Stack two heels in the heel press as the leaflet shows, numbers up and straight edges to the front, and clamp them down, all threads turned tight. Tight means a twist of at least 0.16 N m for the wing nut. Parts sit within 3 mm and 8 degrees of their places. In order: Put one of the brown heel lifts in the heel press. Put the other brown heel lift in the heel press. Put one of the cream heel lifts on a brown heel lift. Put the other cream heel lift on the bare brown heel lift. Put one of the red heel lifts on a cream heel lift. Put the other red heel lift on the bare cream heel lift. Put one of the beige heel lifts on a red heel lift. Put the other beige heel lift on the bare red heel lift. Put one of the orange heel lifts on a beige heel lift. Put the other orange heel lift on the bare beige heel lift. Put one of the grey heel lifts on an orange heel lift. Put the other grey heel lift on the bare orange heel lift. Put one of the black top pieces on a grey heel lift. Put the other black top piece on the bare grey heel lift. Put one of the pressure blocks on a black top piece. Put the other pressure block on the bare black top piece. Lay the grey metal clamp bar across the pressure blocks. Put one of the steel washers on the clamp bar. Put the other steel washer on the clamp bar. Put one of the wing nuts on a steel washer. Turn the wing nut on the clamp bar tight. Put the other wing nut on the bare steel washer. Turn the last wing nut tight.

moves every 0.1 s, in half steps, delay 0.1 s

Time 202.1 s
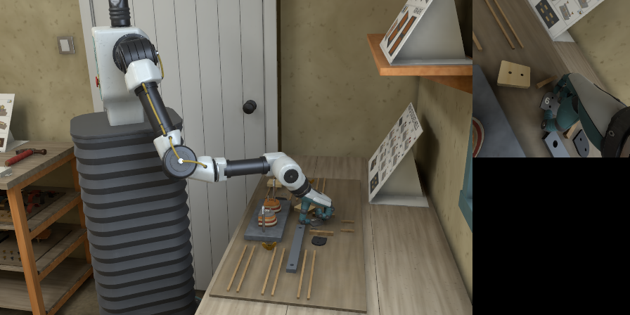C520 R556676579500600500595500532025t517519607i517574607m506544569r490540561l479539555e454617567

hold
Rm500500497r500501497l500500498
hold
Rm500501497l500501498
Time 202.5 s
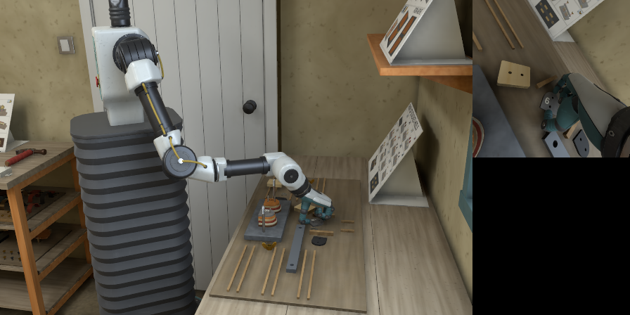C520 R556676579500600500595500532025t516519607i517574608m506544566r490540558l479540553e454617567

R499494502
R499492502r499501499
R499486502
R499482502
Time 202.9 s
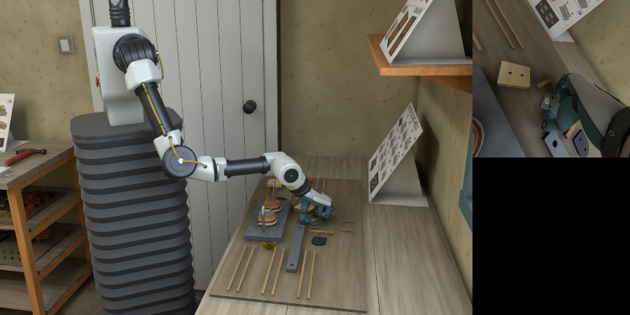C520 R556675579500600500595500532025t516519607i517574608m506545563r490541557l478541551e454617567

R499474502r500502499l500501499
R496460502
R488442506500504500500
R475422512500512500500
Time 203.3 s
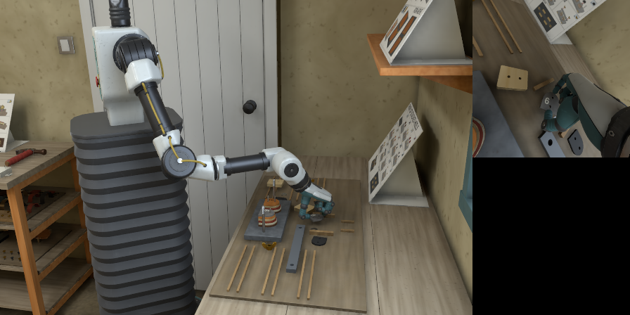C520 R556669579500600500595500531025t516519607i517574608m506545563r490543556l478542551e453616563

R453418521499524502500
R430428534499534502500
R411452543500544500500
R402478549500550500500
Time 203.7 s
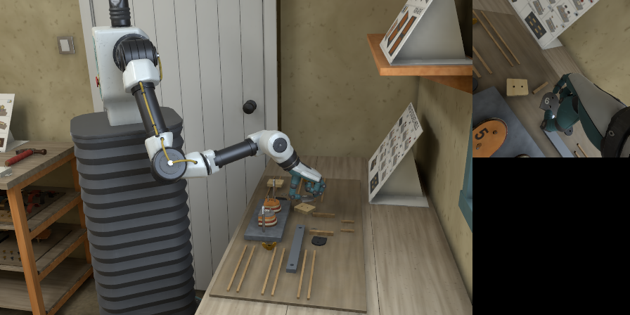C520 R545654584500600500599500512025t516519607i517574608m506545563r490543556l478542550e442619563

R405496546500548500500
R416506539499542502500
R438514530499532502500
R462520520500520503500
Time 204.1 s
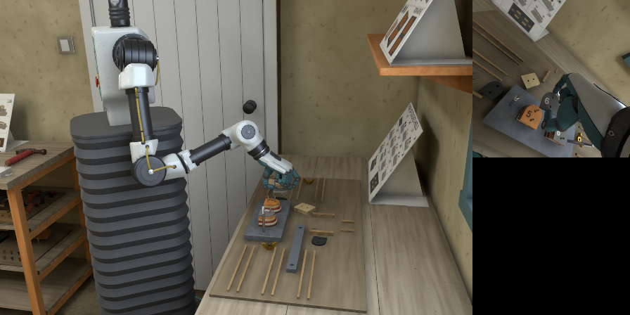C520 R526653592501600500598499479025t516519607i517574608m506545563r490543556l478542550e425627582

R483516510499510502500
R494508505
hold
hold
